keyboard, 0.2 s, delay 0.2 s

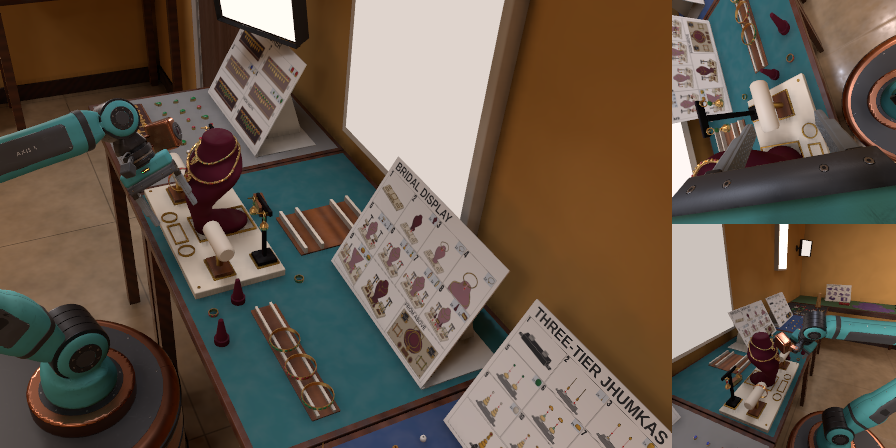R -294 953 1281, 52 82 -24, -84 45 -31, 82. Camera 1125, 4 60 80, 100 -6 0

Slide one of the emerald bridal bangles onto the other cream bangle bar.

> d9 f3 s12 i3 q1 j2
